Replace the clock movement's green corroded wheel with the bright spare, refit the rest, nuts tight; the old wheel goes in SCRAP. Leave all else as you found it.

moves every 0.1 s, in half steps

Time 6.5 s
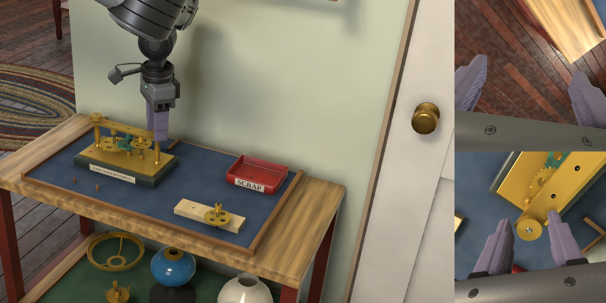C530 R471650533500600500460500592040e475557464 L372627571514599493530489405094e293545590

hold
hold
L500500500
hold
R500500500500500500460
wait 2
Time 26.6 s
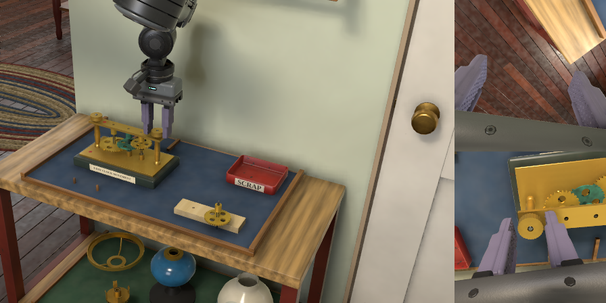C530 R472650533500600500410500543035e476554465 L372627571514599493530489405094e293546590

R499500498500616500500
R500500500500590500500
R500500500500544500500
R500500500
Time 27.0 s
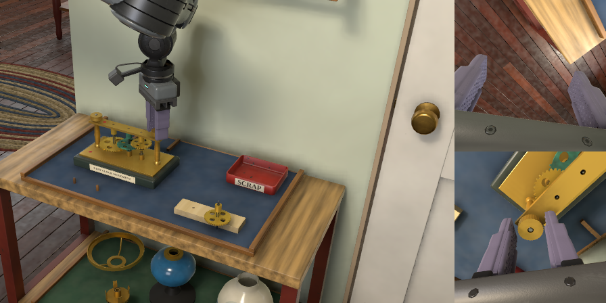C530 R472650533500600500452500588035e475556464 L372627571514599493530489405094e293546590

hold
hold
R500500500500500500466
hold
hold
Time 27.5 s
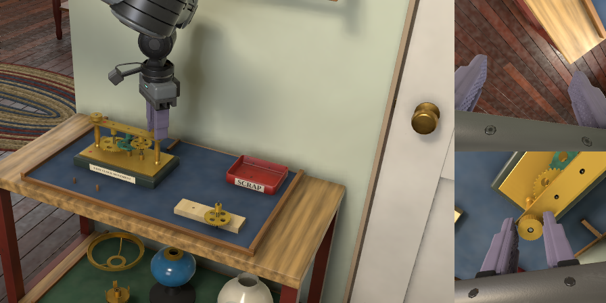C530 R471650533500600500453500588026e475556464 L372627571514599493530489405094e293546590

hold
hold
hold
R500498500500472500500
R500496500500426500500
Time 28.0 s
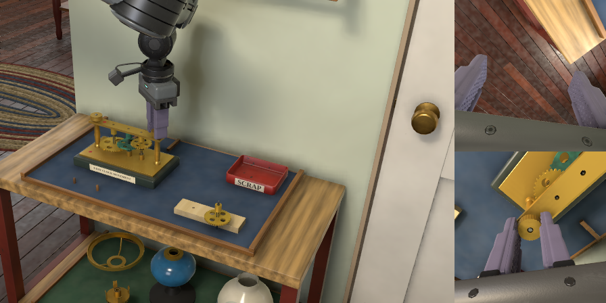C530 R471650533500600500446500584025e475556464 L372627571514599493530489405094e293546590

R500494500500394500500
R500494500500384500500
R500494500500384500500
R500494500498384501500
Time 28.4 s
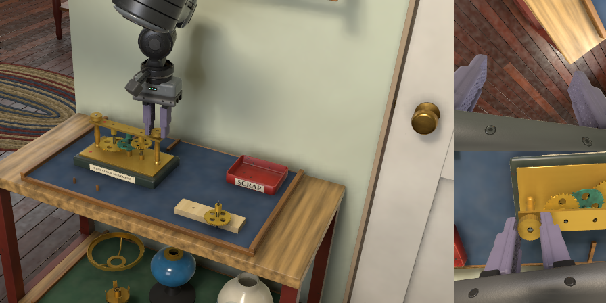C530 R472650533500600500401500517025e476554465 L372627571514599493530489405094e293546590

R500494500498384501500
R500494500500382500500
R500494500500382500500
R500494500500384500500
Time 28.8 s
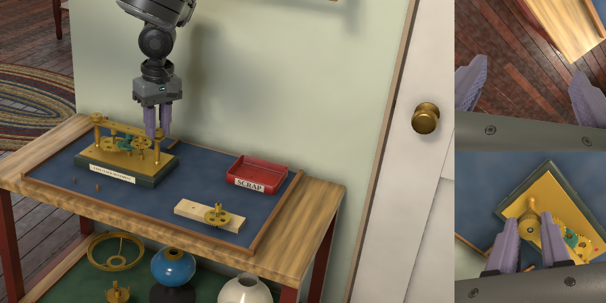C530 R472650533500600500424500435025e477552466 L372627571514599493530489405094e293546590

R500494500500384500500e506482505
R500494500500382500500
R500494500500382500500
R500494500500382500500
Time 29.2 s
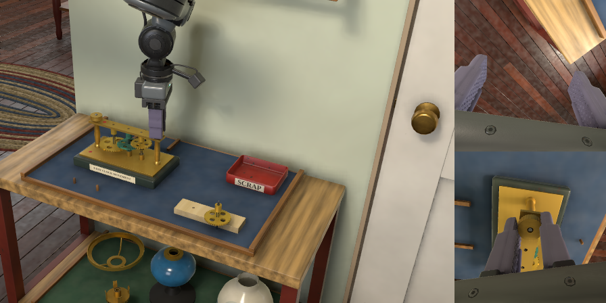C530 R472650533500600500492500400025e478550466 L372627571514599493530489405094e293546590

R500494500498384501500
R500494500498384501500
R500494500500382500500
R500494500500382500500
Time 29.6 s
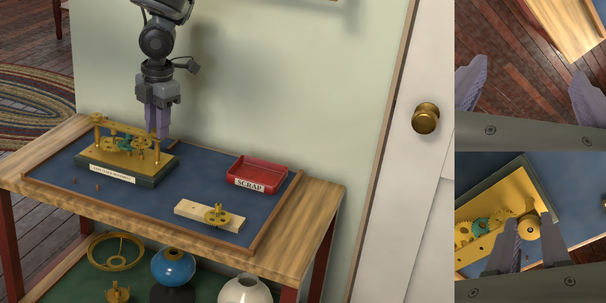C530 R472650533500600500579500439025e478548467 L372627571514599493530489405094e293546590

R500494500500384500500
R500494500500384500500
R500494500500382500500
R502496499500382500500
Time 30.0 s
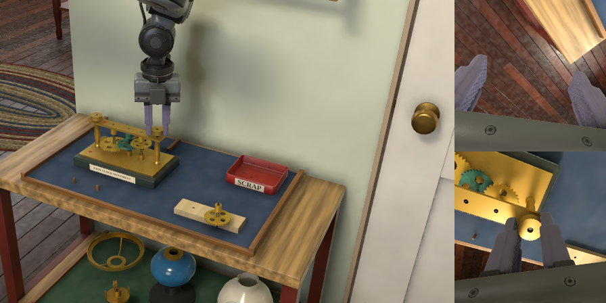C530 R471649533500600500597500522025e479547468 L372627571514599493530489405094e293546590

R502500499498410501500
R500500500500458500500
R500500500500490500500
hold
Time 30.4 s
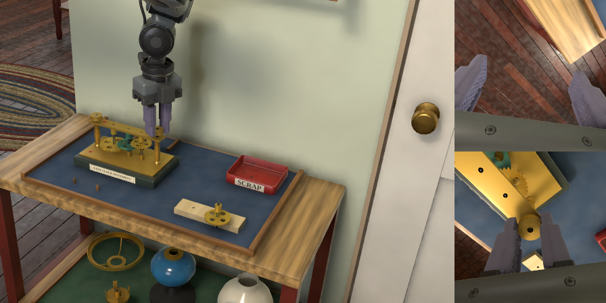C530 R471649533500600500581500559025e479546468 L372627571514599493530489405094e293546590

R500500500500500500500
R500496500
R500488500
R500480500500502500500
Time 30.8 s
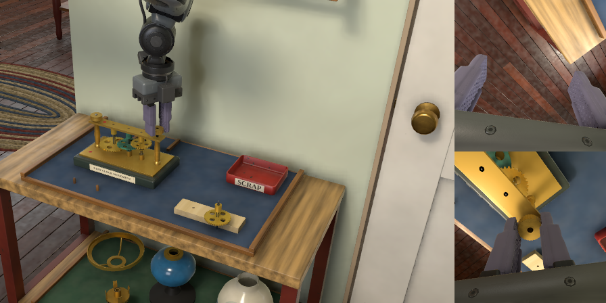C530 R471648533500600500580500559025e479546468 L372627571514599493530489405094e293546590

R499478498502504499500
R496480495505518494500
R493484488511538489500
R487494480517560487500
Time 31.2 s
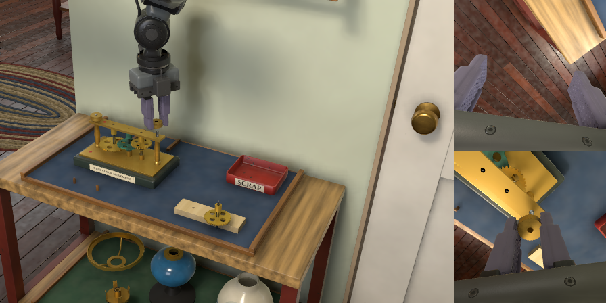C530 R471643532505600504588494547025e480543464 L372627571514599493530489405094e293546590

R482504473523578487500
R477512470527588492500
R474520467526594498500
R473526465524594505500
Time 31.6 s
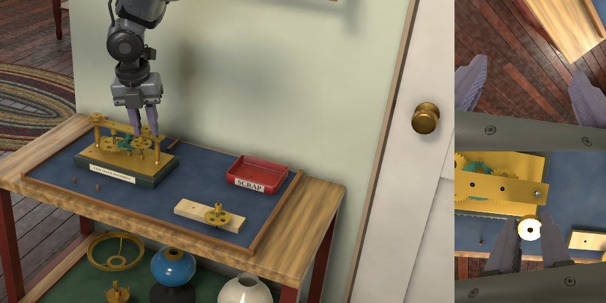C530 R466646525518597514597485483025e480540455 L372627571514599493530489405094e293546590

R473532465521594511500
R472538461515594519500
R470542460508594524500e496514501
R468552462502594526500e496520511
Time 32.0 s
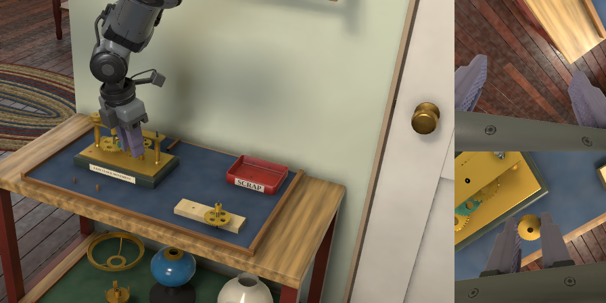C530 R461653518517598514569498428025e479542453 L372627571514599493530489405094e293546590

R468564462494592528500
R473568465490578526500
R480570475489556519500
R489560486491532512500
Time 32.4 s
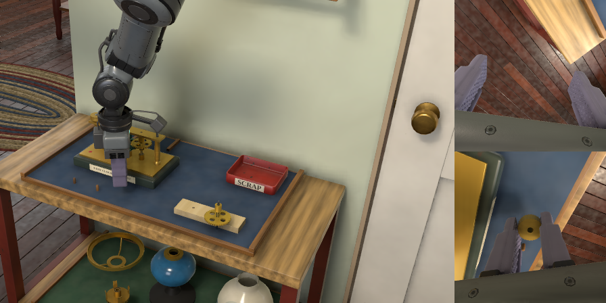C530 R454669510502600502509501400025e477550457 L372627571514599493530489405094e293546590

R494542495496514505500
R500524500
R502510499
hold
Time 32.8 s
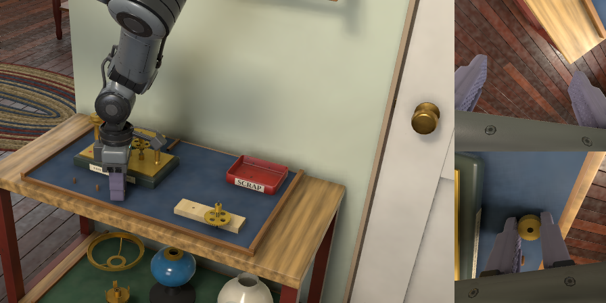C530 R453675509500600500503500400025e475554458 L372627571514599493530489405094e293545590

R500500500
hold
R500500500500500500515
hold
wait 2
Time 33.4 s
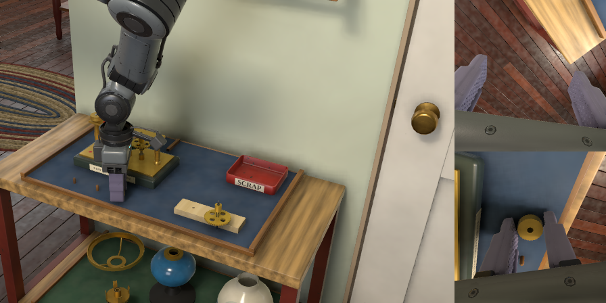C530 R453675509500600500503500400039e475554458 L372627571514599493530489405094e293546590

hold
hold
R497492500502502499500
R496476498505506496500
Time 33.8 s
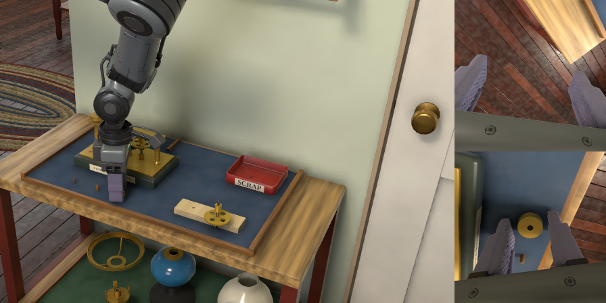C530 R453674509501600501502501400040e476554458 L372627571514599493530489405094e293546590

R489466499515520491500
R476464498532542483500
R466462498541556481500
R464462502541558488500
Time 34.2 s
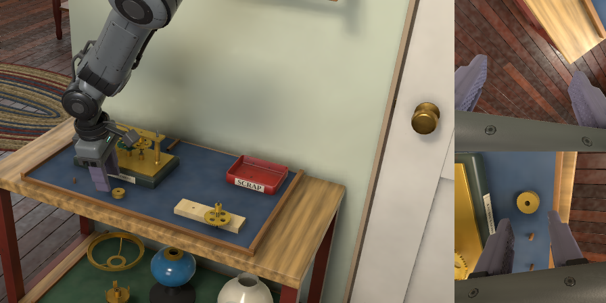C530 R447665509516596521471525408040e477547450 L372628570514599493530489405094e293546590

R467462510541558494500
R469458522540568502500
R464454535543580513500
R468458547534578522500
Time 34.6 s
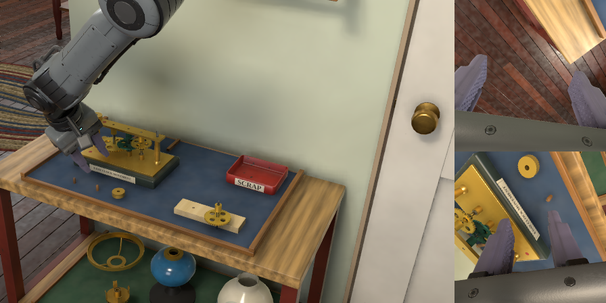C530 R440656514528589537428545446040e475549446 L372627571514599493530489405094e293545590

R476466551521566527500e492522499
R484470555512556526500
R485476547507550525500
R492482542501540522500
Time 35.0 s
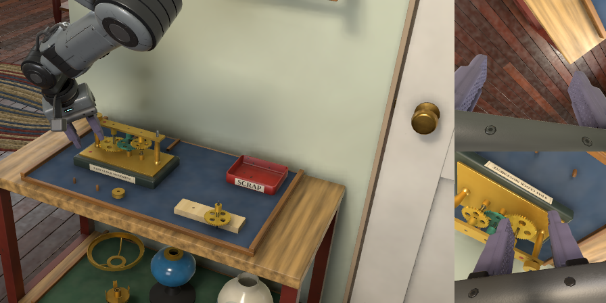C530 R436651524526590534408534481040e473555447 L372627571514599493530489405094e293546590

R497488535496530518500
R498490530495528516500e489540541
R496490528495528516500e491534550
R498492530493526518500e488534547
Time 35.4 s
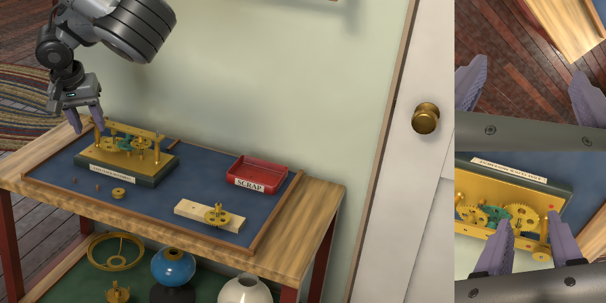C530 R436648531521594527402521502040e471563455 L372627571514599493530489405094e293546590

R497492535489530519500e486536561
R499492544485534519500e481536580
R497490552481538522500e489518594
R496492551480538523500e504484600
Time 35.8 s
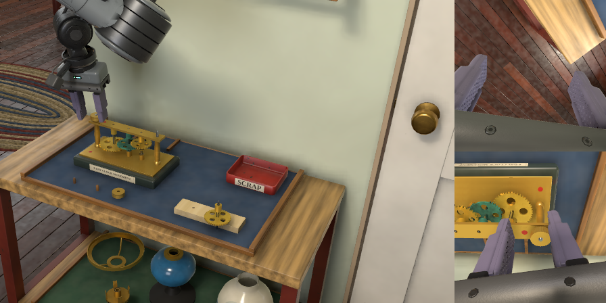C530 R435646542509599512404505528040e468569471 L372628571514599493530489405094e293546590

R500498546479534521500e509464597
R502508539481528517500e503468579
R500522523489514509500e500482546
R499530506497504502500e500490520
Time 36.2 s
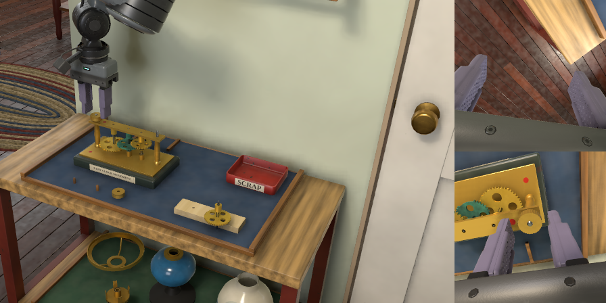C530 R435649549500600500410500543040e469563487 L372627571514599493530489405094e293546590

R499520496
R502506499
hold
hold
R500500500500500500460
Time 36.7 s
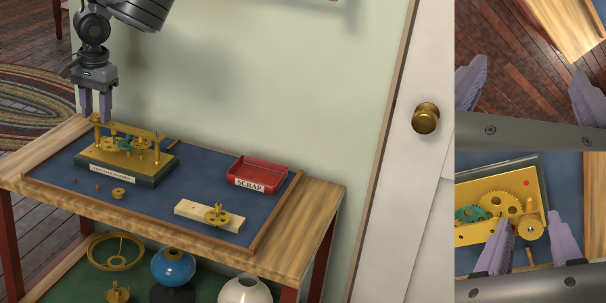C530 R435650549500600500410500543040e469563488 L372627571514599493530489405094e293546590

hold
hold
hold
hold
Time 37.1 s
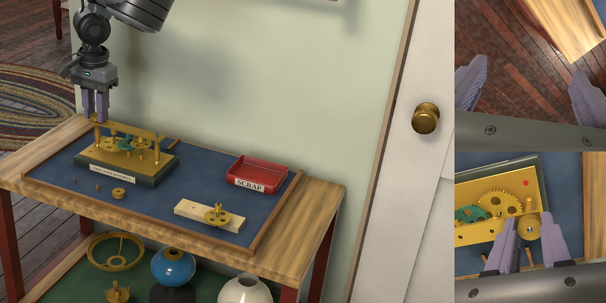C530 R435650549500600500410500543026e469563488 L372627571514599493530489405094e293546590

hold
R500500500500488500500e504492505
R500500500500446500500e513466517
R500500500500402500500e514460522
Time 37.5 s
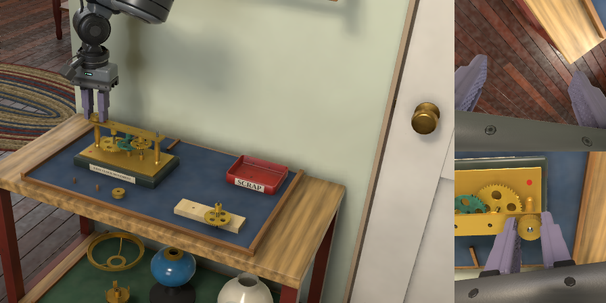C530 R435650549500600500401500517026e471559490 L372627571514599493530489405094e293546590

R500500500500384500500
R500500500500382500500
R500500500500382500500
R500500500500382500500e505482509
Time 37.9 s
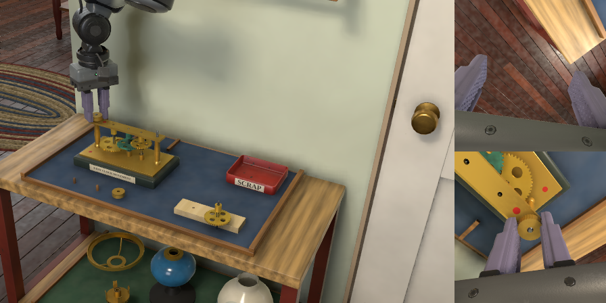C530 R435650549500600500425500434026e472555492 L372627571514599493530489405094e293546590

R500500500500380500500
R500500500500382500500
R500500500500382500500
R500500500500382500500
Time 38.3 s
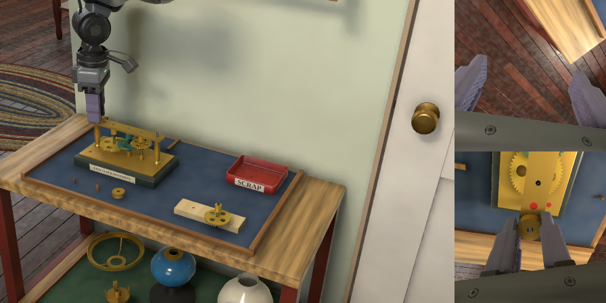C530 R435650549500600500505500400026e473552494 L372627571514599493530489405094e293546590

R500500500500380500500
R500500500500380500500e503482510
R500500500500382500500
R500500500500382500500
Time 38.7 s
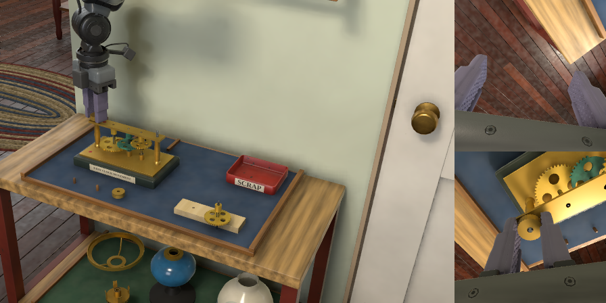C530 R435650549500600500581500441026e473549495 L372627571514599493530489405094e293545590

R500500500500380500500
R500500500500382500500
R500500500500382500500
R500500500500382500500
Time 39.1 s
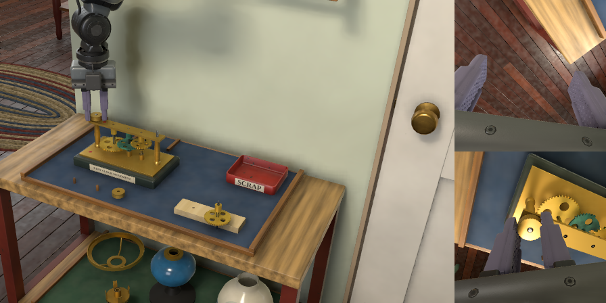C530 R435650549500600500599500516026e474546497 L372627571514599493530489405094e293546590

R500500500500380500500
R500500500500380500500
R500500500500382500500
R500500500500392500500
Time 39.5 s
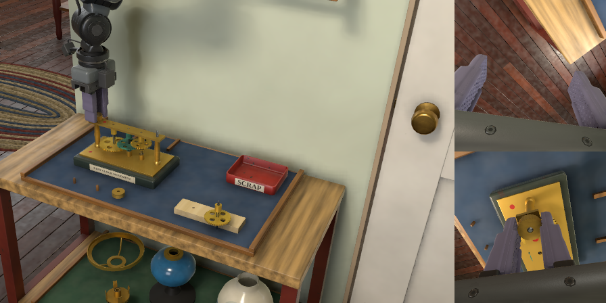C530 R435650549500600500540500592026e474544498 L372627571514599493530489405094e293546590

R500500500500436500500
R500500500500478500500
hold
hold
R500500500500502500510
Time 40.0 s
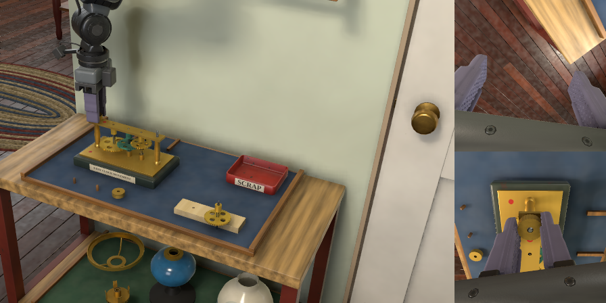C530 R435650549500600500522500598026e474543499 L372627571514599493530489405094e293546590

R500500500500502500508
hold
hold
R500500500500510500500
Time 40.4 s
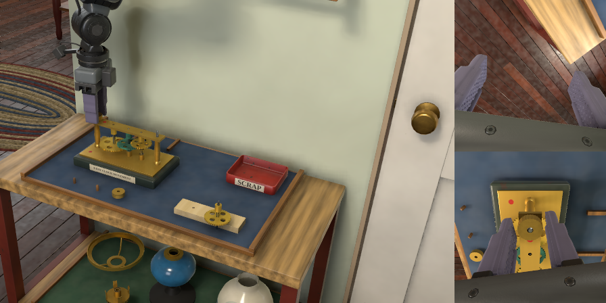C530 R435650549500600500524500597034e474543499 L372627571514599493530489405094e293546590

R500500500500554500500
R500500500500598500500
R500500500500616500500e499510496
R500500500500618500500
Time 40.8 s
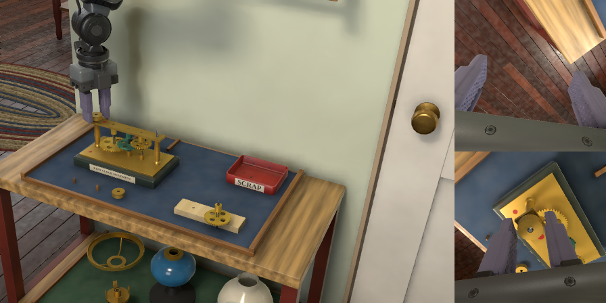C530 R435650549500600500581500558034e474545498 L372628571514599493530489405094e293546590

R500500500500618500500
R500500500500618500500
R500500500500618500500
R500500500500618500500
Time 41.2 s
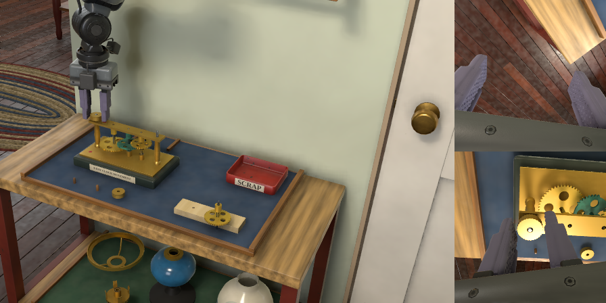C530 R435650549500600500596500473034e474548496 L372627571514599493530489405094e293546590

R500500500500618500500
R500500500500618500500e496510498
R500500500500618500500
R500500500500618500500
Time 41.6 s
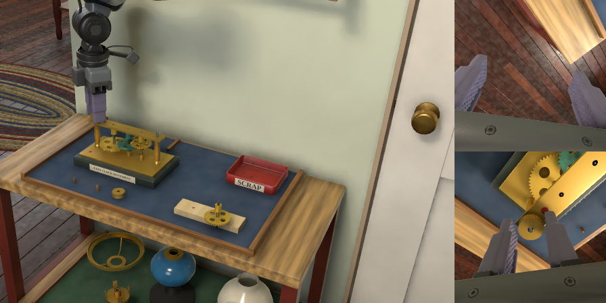C530 R435650549500600500539500408034e473551494 L372627571514599493530489405094e293546590

R500502497500620500500
R500500500500620500500
R500500500500618500500
R500500500500618500500e496510498
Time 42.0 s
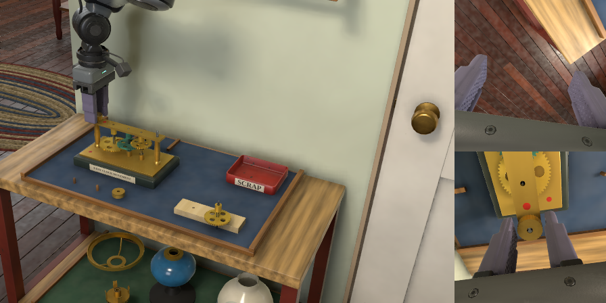C530 R435650549500600500452500412034e472555492 L372627571514599493530489405094e293546590

R498500501500618500500
R498500501500618500500
R500500500500618500500
R500500500500618500500e499504498
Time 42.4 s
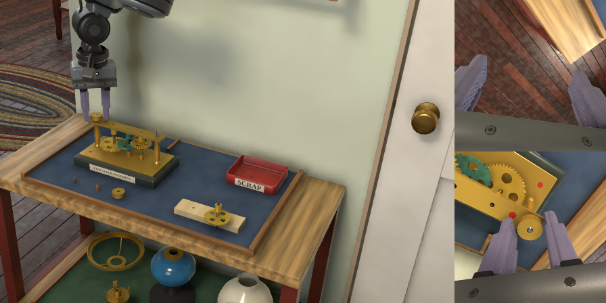C530 R435650549500600500402500482034e471557490 L372627571514599493530489405094e293546590

R500500500500618500500e501494504
R500500500500608500500
R500500500500564500500
R500500500500522500500
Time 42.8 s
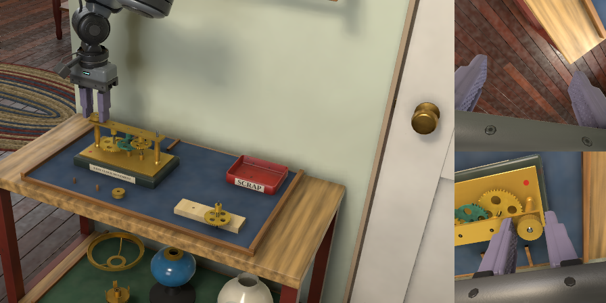C530 R435650549500600500409500542034e471557491 L372627571514599493530489405094e293546590

hold
hold
R500500500500498500466
hold
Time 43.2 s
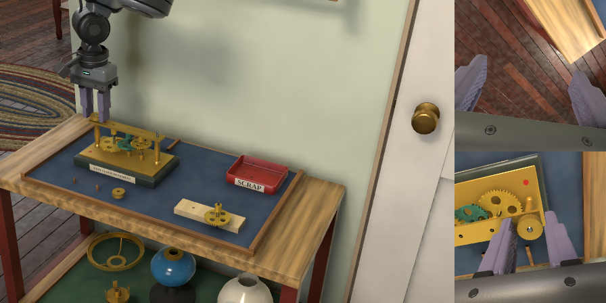C530 R435650549500600500410500543034e471557491 L372627571514599493530489405094e293546590

hold
hold
hold
hold
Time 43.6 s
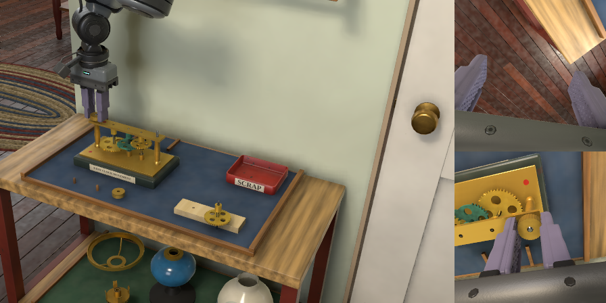C530 R435650549500600500410500543025e471557491 L372627571514599493530489405094e293546590

R499500498500490500500
R499500498498446501500
R502500499498402501500
R502500499500384500500e506482508
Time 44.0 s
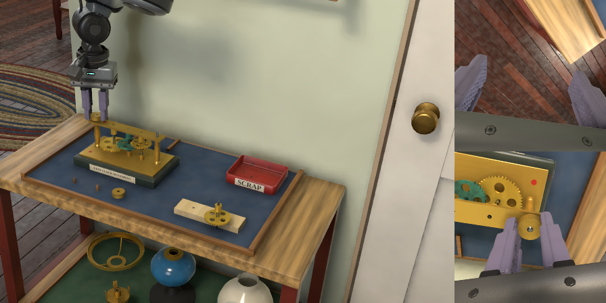C530 R435650549500600500400500494025e472556491 L372627571514599493530489405094e293546590

R502500499500382500500
R502500499500382500500
R502500499500382500500
R502500499500382500500
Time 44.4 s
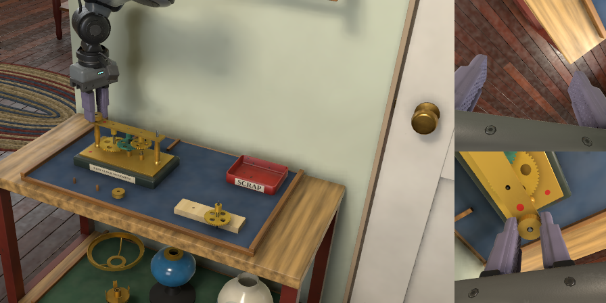C530 R435650549500600500442500419025e473553493 L372627571514599493530489405094e293546590

R502500499500382500500e503482510
R502500499500382500500
R502500499500382500500
R502500499500380500500
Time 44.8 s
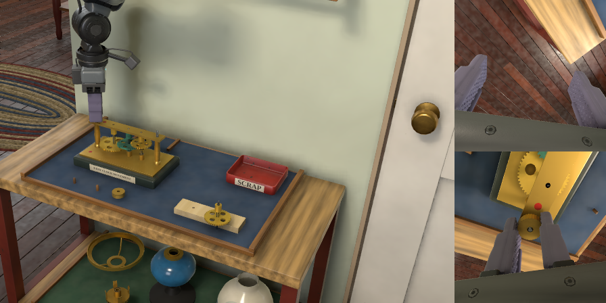C530 R435650549500600500527500404025e473550494 L372627571514599493530489405094e293546590

R502500499500380500500
R502500499500382500500e501484512
R502500499500382500500
R500500500500382500500
